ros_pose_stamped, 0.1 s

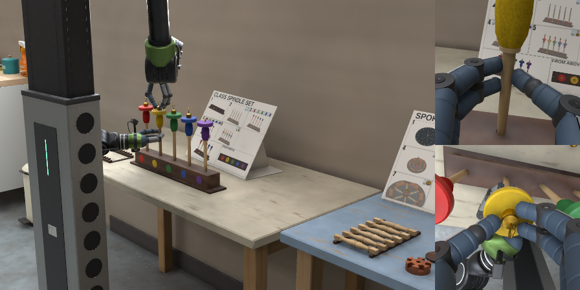R 409 153 261, 1 -4 -100, 18 -98 4, 15, tips 0 -15 144, 12 16 145, -12 17 145. L 403 149 145, 100 -1 0, -1 -100 0, 5, tips 0 11 144, 12 -12 146, -12 -12 145. Base. Camera -1139 -1610 740, 70 66 -26, 68 -73 0
right_pose: {position: {x: 0.4086, y: 0.1532, z: 0.2610}, orientation: {x: 0.996, y: 0.093, z: 0.001, w: 0.018}}
right_gripper: {position: 0.0145}
right_thumb: {thumb_x: 0.0000, thumb_y: -0.0154, thumb_z: 0.1439}
right_index: {index_x: 0.0115, index_y: 0.0160, index_z: 0.1452}
right_middle: {middle_x: -0.0115, middle_y: 0.0165, middle_z: 0.1454}
left_pose: {position: {x: 0.4028, y: 0.1494, z: 0.1451}, orientation: {x: 0.706, y: -0.006, z: 0.708, w: 0.003}}
left_gripper: {position: 0.0055}
left_thumb: {thumb_x: 0.0000, thumb_y: 0.0110, thumb_z: 0.1444}
left_index: {index_x: 0.0115, index_y: -0.0116, index_z: 0.1456}
left_middle: {middle_x: -0.0115, middle_y: -0.0115, middle_z: 0.1454}
base: {forward: 0.0000, left: 0.0000, turn_left: 0.000}

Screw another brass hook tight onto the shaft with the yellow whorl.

right_pose: {position: {x: 0.4071, y: 0.1529, z: 0.2614}, orientation: {x: 0.938, y: 0.346, z: 0.004, w: 0.015}}
right_gripper: {position: 0.0168}
right_thumb: {thumb_x: 0.0000, thumb_y: -0.0173, thumb_z: 0.1444}
right_index: {index_x: 0.0115, index_y: 0.0175, index_z: 0.1462}
right_middle: {middle_x: -0.0115, middle_y: 0.0180, middle_z: 0.1464}
left_pose: {position: {x: 0.4028, y: 0.1497, z: 0.1450}, orientation: {x: 0.706, y: -0.006, z: 0.708, w: 0.003}}
left_gripper: {position: 0.0000}
left_thumb: {thumb_x: 0.0000, thumb_y: -0.0114, thumb_z: 0.1327}
left_index: {index_x: 0.0115, index_y: 0.0079, index_z: 0.1360}
left_middle: {middle_x: -0.0115, middle_y: 0.0075, middle_z: 0.1361}
base: {forward: 0.0001, left: 0.0000, turn_left: 0.000}
